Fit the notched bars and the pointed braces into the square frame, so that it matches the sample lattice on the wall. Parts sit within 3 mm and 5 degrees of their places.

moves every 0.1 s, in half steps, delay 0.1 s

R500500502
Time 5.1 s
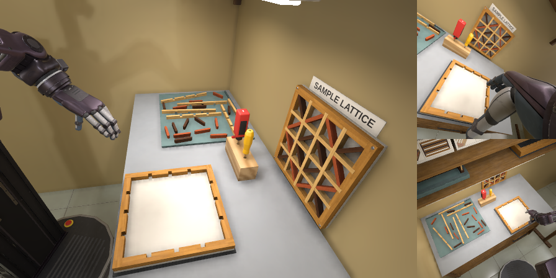C537 R439578359500600500599500488081t513490603i518589604m503590605r489590602l476588586e395509302

hold
Ri501500500r500491501l500498501
Rm501500500r500464495l502480506
R497498504i502500500m502500500r502447472l505455497
Rr502459456l506450473
Rr502482464l503470461
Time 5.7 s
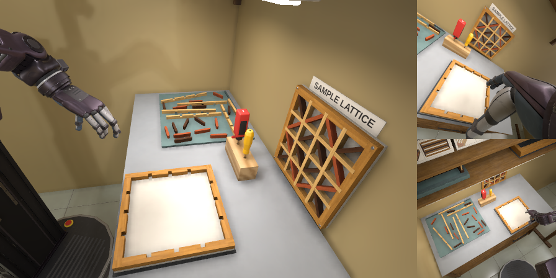C537 R439578359500600500599500488081t513490603i519589604m504590605r490551594l479563591e395509301

Rl502491470
Rl500500487
Rr500501496
R500504502r500501497
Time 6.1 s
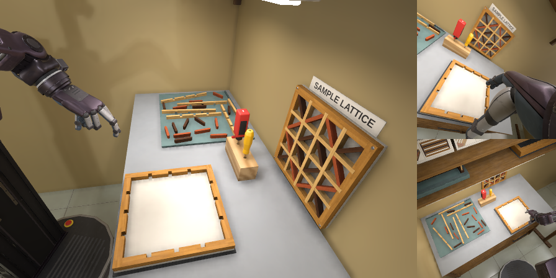C537 R439578359500600500599500488081t513489603i520589604m505590605r492533559l482532552e395508302

R500518502r500500498e500518500
R500536502r500500499e500536500
R498550502e502550500
R498554502e504550501
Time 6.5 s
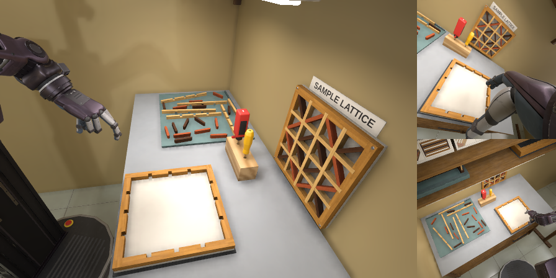C537 R439581359500600500599500488081t513489603i520589604m505590605r492534556l482532551e395512302

R497550504e504548501
R499546504e502544502
R499542504e500544500
R500544502e500544500
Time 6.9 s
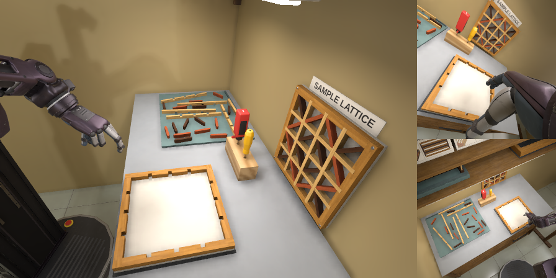C537 R439590359500600500599500488081t513489603i520589604m505590605r492534555l482532551e395521302

R498540502e498542500
R498530502e494538499
hold
R500502502
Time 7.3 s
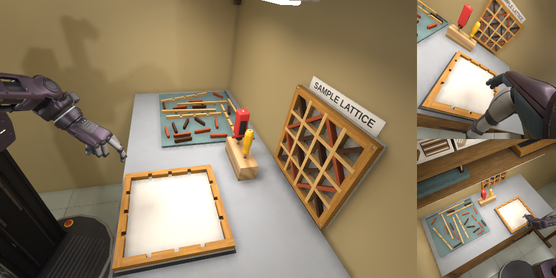C537 R439600359500600500599500488081t513489603i520589604m505590605r492534555l482532551e395530302

hold
hold
hold
B500500501
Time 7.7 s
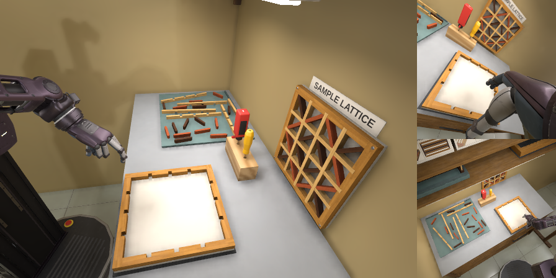C537 R439600359500600500599500488081t513489603i520589604m505590605r492534555l482532551e395530301

B502502506
B505506515
B509511526
B513515537
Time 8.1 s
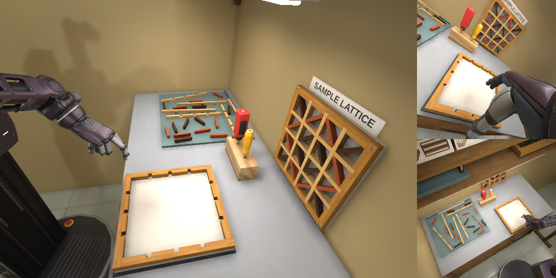C537 R440600363500600500600500490081t513489603i520589604m505590605r492534555l482532551e397530304

B516519547
B519523556
B521526563
B524529571
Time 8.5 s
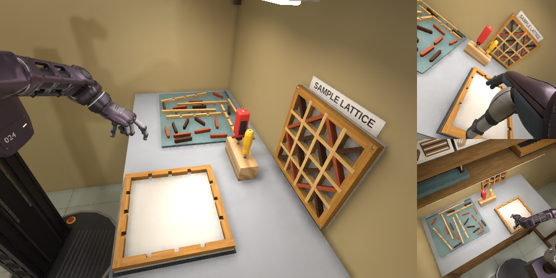C537 R448600386500600500600500504081t513489603i520589604m505590605r492534555l482532551e412530320

B525532577
B526534581
B527535583
B528536586
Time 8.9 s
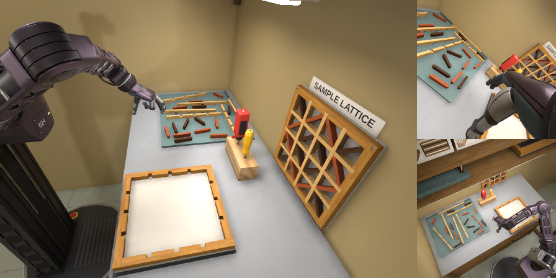C537 R454600426500600500597500526081t513489603i520589604m505590605r492534555l482532551e432530351

B527535585
B527535583
B526534580
B525532576
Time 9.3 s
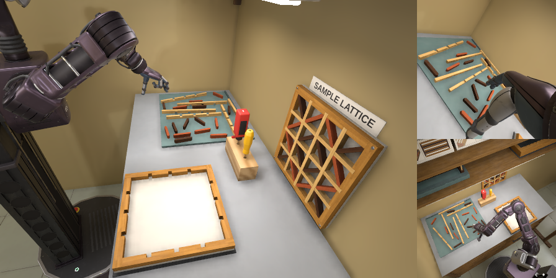C537 R450600468500600500588500548081t513489603i520589604m505590605r492534555l482532551e447530391

B523529571
B521526564
B518523556
B516519548
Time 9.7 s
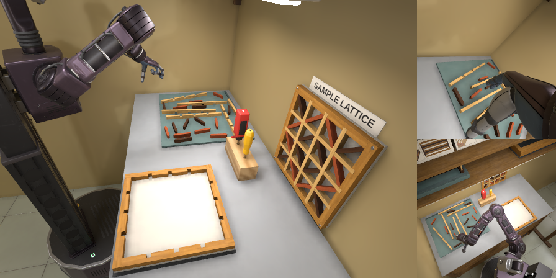C537 R439600502500600500576500565081t513489603i520589604m505590605r492534555l482532551e451530427

B513515537
B509511527
B505507516
hold
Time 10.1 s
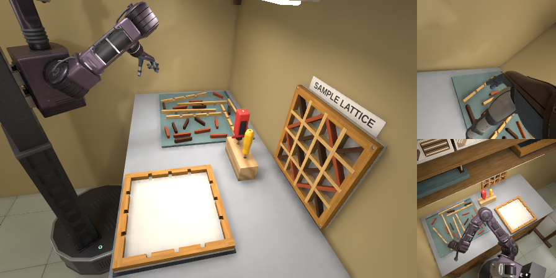C537 R431600518500600500569500572081t513489603i520589604m505590605r492534555l482532551e450530447

hold
hold
hold
hold
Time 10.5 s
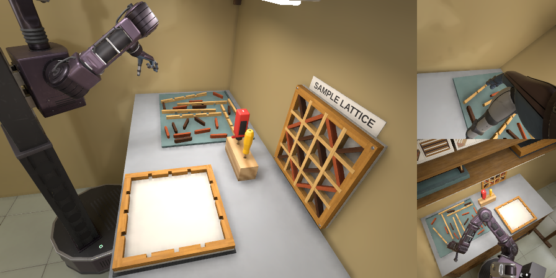C537 R430600518500600500569500572081t513489603i520589604m505590605r492534555l482532551e450530449

hold
hold
hold
E490499
E466497
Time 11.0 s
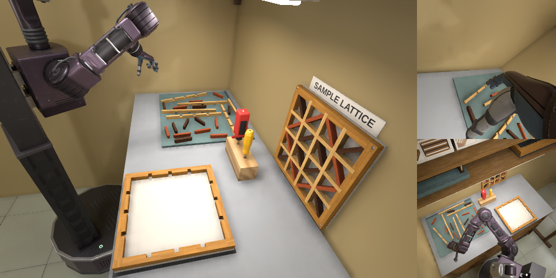C537 R430600518500600500569500572081t513489603i520589604m505590605r492534555l482532551e450531449

E433494
E398491
E371488
E354486
